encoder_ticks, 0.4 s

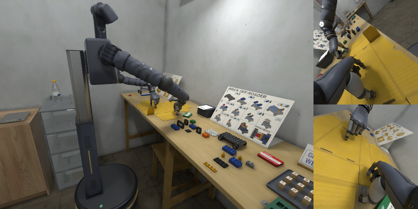R joints 61 28 -92 55 126 -39 -75, 600 -113 5, 4 12 -99, 29 95 13, 22, tips 17 21 106, 17 72 108, 6 44 74, -10 40 66, -21 39 60. L joints 36 32 -54 84 78 -62 -58, 487 100 16, 2 -1 -100, -4 100 -1, 52, tips 16 0 124, 15 -89 125, 6 -44 68, -10 -41 61, -21 -40 55. Torso joints 851. Base. Camera -94 -1082 477, 44 84 -32, 89 -45 3
2747,2367,1002,2673,3487,1607,1192,22,17,21,106,17,72,108,6,44,74,-10,40,66,-21,39,60,2458,2418,1433,3005,2934,1343,1390,52,16,0,124,15,-89,125,6,-44,68,-10,-41,61,-21,-40,55,851,0,0,2048

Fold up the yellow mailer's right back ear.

2718,2351,1057,2645,3512,1598,1144,22,16,22,107,17,73,108,6,44,74,-10,40,65,-21,39,60,2448,2407,1429,2966,2940,1354,1358,36,15,-8,125,15,-86,126,6,-44,68,-10,-41,61,-21,-40,56,849,0,0,2048
